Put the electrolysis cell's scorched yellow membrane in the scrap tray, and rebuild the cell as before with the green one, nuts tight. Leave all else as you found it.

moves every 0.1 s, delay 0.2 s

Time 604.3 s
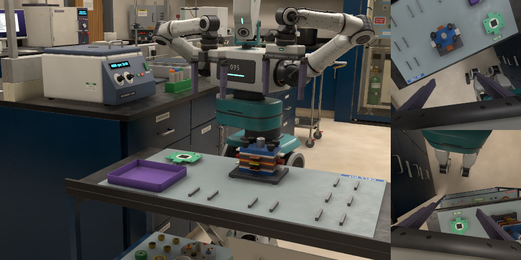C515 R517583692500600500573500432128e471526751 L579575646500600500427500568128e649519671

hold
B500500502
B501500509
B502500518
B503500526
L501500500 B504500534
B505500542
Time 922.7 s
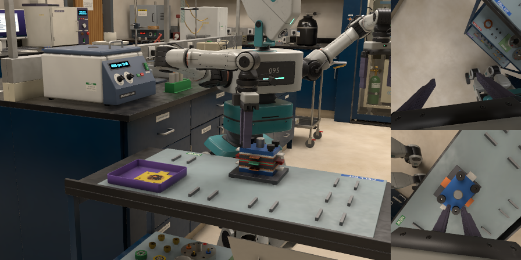C515 R544609609500600500521500402034e480543649 L683575707500600500408500461128e688519781

R500500500500444501500e501501499
R500500500500443501500
R500500500500443500500
R500500500500443500500
R500500500500443500500e500501500
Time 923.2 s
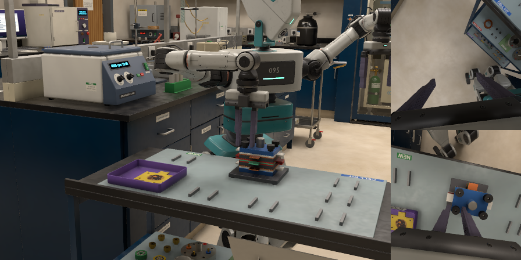C515 R544609609500600500596500472034e480545649 L683575707500600500408500461128e688519781

R500500500500443501500
R500500500500447501481
R500500500500467500500
hold
hold
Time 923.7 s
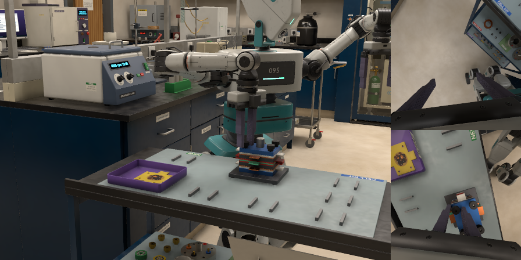C515 R544609609500600500572500570034e480547648 L683575707500600500408500461128e688519781

R500499500500500500500
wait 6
R500499500500525500500
R500499500500550500500e499495502
R500499500500559500500
R500499500500559500500
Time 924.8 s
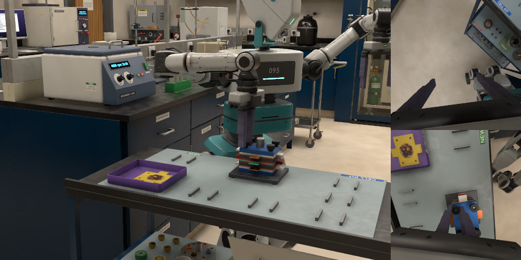C515 R544609609500600500568500574024e480548648 L683575707500600500408500461128e688519781

R500499500500560500500e499495502
R500498500500560500500
R500498500500560500500
R500498500500560500500
R500498500500560500500e500494502
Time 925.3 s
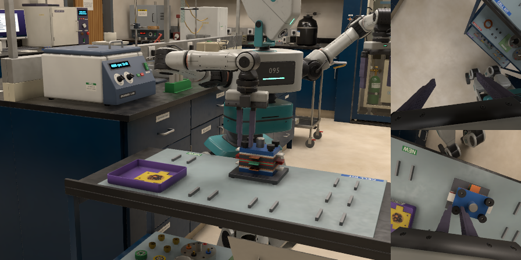C515 R544609609500600500593500463024e480545649 L683575707500600500408500461128e688519781

R500498500500560500500
R500498500500560500500
R500498500500561500500e500494502
R500498500499561500500
R500498500499560500500
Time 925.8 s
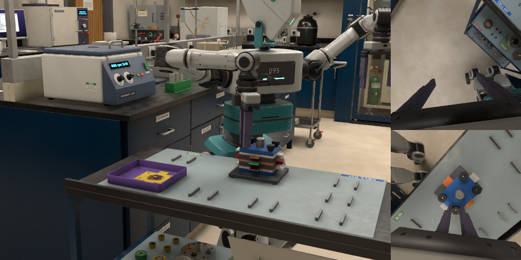C515 R544609609500600500507500400024e480543649 L683575707500600500408500461128e688519781

R500498500500560500500e500494502
R500498500500561500500
R500498500500561500500
R500499500499560500500e501493502
R500499500500560500500
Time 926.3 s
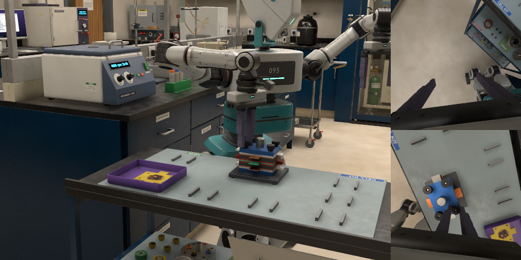C515 R544609609500600500413500451024e481540650 L683575707500600500408500461128e688519781

R500499500500561500500
R500499500500561500500
R500499501500557500500e502493502
R500499501500536500500
R500499500500514500500
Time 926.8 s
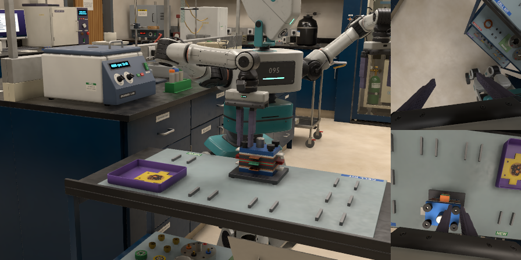C515 R544609609500600500417500556025e481538651 L683575707500600500408500461128e688519781

hold
hold
R500499500500505500500
R500499500500510500500
R500499500500508500500
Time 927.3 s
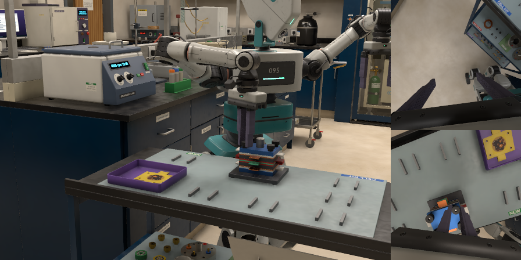C515 R544608609500600500440500580023e482536651 L683575707500600500408500461128e688519781

hold
R500499500500501500490
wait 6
R500499500500501500511
hold
hold
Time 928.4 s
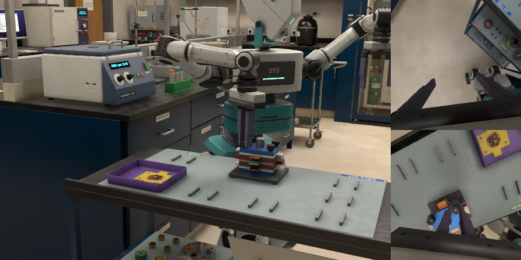C515 R544608609500600500448500585022e482536651 L683575707500600500408500461128e688519781

hold
R500496500500500500503
R500488500500499500500
R500484500500488500500
R500486501500468501500
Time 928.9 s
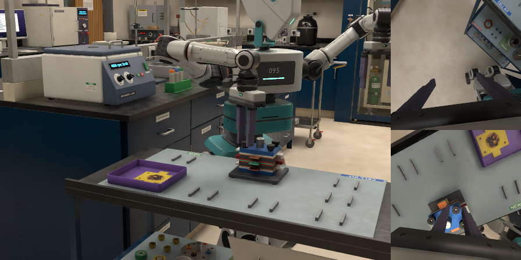C515 R544607609500600500448500586036e482536651 L683575707500600500408500461128e688519781

R501488500500454501500e502498500
R502489499500448500500e503498499
R503489499500446500500e503500498
R505489498500445500500e505501497
R507491497500445500500e508500496
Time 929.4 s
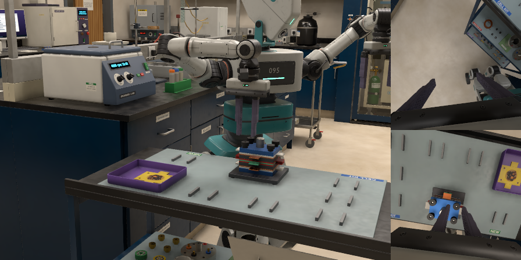C515 R545599609500600500405500530036e482535651 L683575707500600500408500461128e688519781

R509493496500445500500
R510495495500445500500
R510498495500445500500
R511500495500445500500
R511500494500445500500
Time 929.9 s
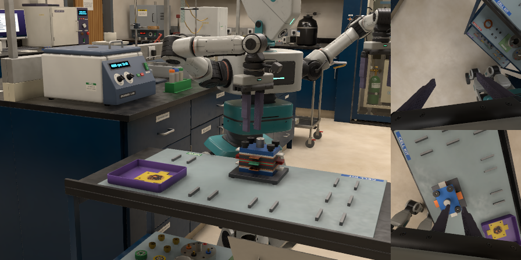C515 R549595607500600500426500433036e486536649 L683575707500600500408500461128e688519781

R511500494500445500500e512501495
R511500495499445500500
R511500495499445500500
R511500494500446500500
R511501495500446500500
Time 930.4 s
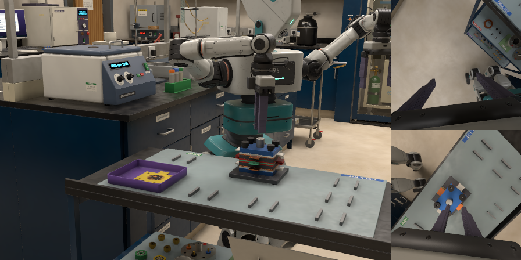C515 R555595604500600500520500402036e493538645 L683575707500600500408500461128e688519781

R511502495500445500500e511502496
R511503495500445500500
R510505495500445500500
R507508496500448500500
R504509498499453500500
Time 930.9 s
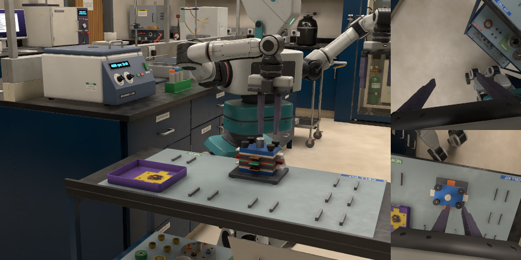C515 R561596601500600500595500467036e499540643 L683575707500600500408500461128e688519781

R502508499499464500500
R501506500500479500500
R500504500500491500500
hold
hold
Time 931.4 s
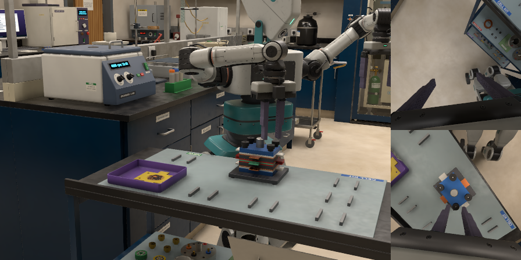C515 R563600600500600500595500532036e501544641 L683575707500600500408500461128e688519781

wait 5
R500501500
hold
hold
hold
R500505499
R500511499
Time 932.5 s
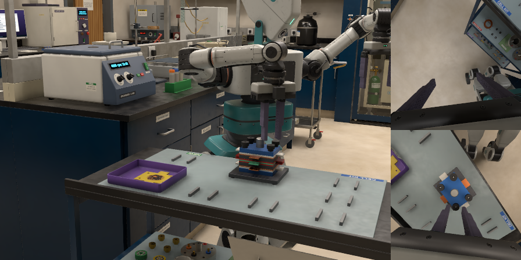C515 R563601600500600500595500533036e500544641 L683575707500600500408500461128e688519781

R500515500e498502500
R500515500
R500511500
R500509500
hold
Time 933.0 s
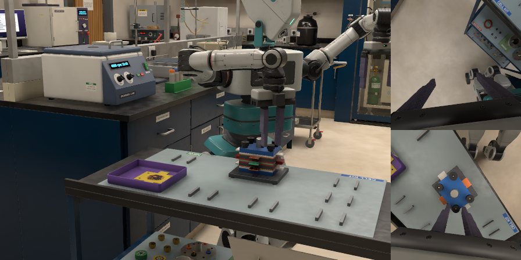C515 R563606600500600500595500533036e500546641 L683575707500600500408500461128e688519781

hold
R500500500500500500478
hold
hold
hold
hold
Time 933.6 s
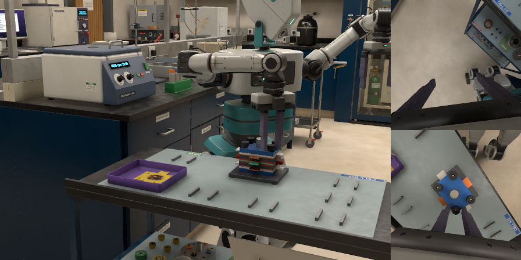C515 R563609600500600500595500533036e500547641 L683575707500600500408500461128e688519781

hold
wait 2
R500500500500525500500
R500500500500550500500
R500500500500559500500
R500500500500559500500
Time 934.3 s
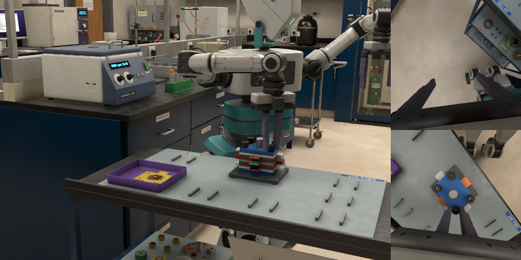C515 R563609600500600500598500518024e500547641 L683575707500600500408500461128e688519781

R500500500500559500500e500493502
R500500500500559500500
R500500500500559500500
R500500500500560500500
R500500500500560500500
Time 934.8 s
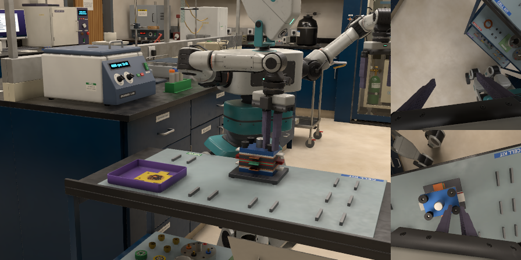C515 R563609600500600500560500420024e500544641 L683575707500600500408500461128e688519781

R500500500500560500500e501493502
R500500500500560500500
R500500500500560500500
R500500500500560500500
R500500499500560500500e502492502
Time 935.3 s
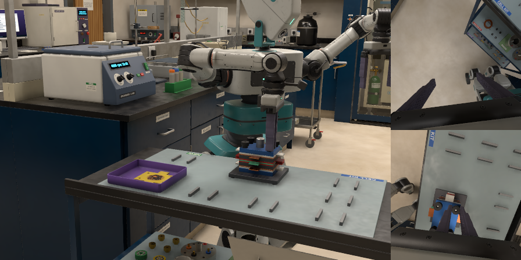C515 R563609600500600500454500411024e500542642 L683575707500600500408500461128e688519781

R500500499500560500500
R500500499499560500500
R500500499499560500500
R500500500500561500500
R500500501500560500500e502492503
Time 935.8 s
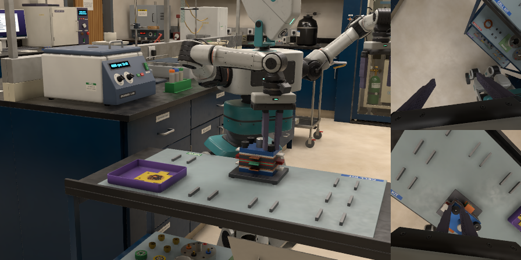C515 R563609600500600500400500502025e501539643 L683575707500600500408500461128e688519781

R500500500500560500500
R500500500500561500500
R500500500500557500500
R500500500500535500500
R500500500500514500500
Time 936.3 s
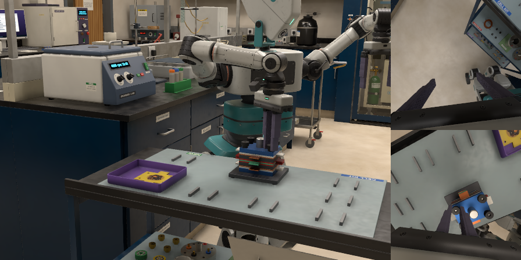C515 R563609600500600500459500591024e502535644 L683575707500600500408500461128e688519781

hold
hold
R500500500500507500500
R500500500500512500500
R500500500500509500500
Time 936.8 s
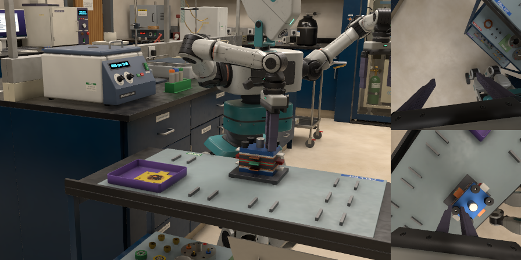C515 R563609600500600500488500599024e502534644 L683575707500600500408500461128e688519781

hold
hold
R500500500500501500510
hold
hold
hold
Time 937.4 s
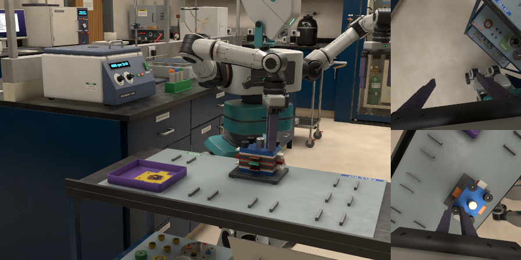C515 R563609600499600500499500600024e503534644 L683575707500600500408500461128e688519781

hold
hold
R500498500
R500491500e501493503
R500482500500500500503
R501475500500499500500
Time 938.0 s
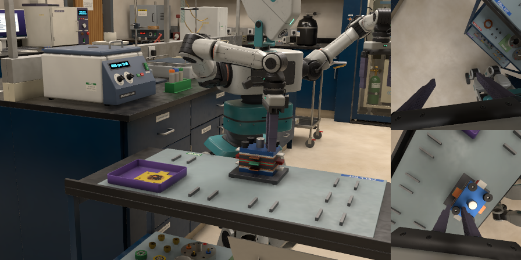C515 R563609600499600500500500600034e503534644 L683575707500600500408500461128e688519781

R500473500500495500500
R500480501500477500500
R501490501500457500500
R501495502500447500500
R501496503500444500500
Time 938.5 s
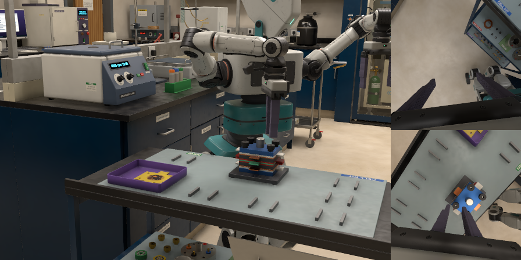C515 R563597600500600500484500599037e503530646 L683575707500600500408500461128e688519781

R502496504500443500500
R502497505500443500500e500502499
R503498505500443500500
R503498506500443500500
R502499506500443500500
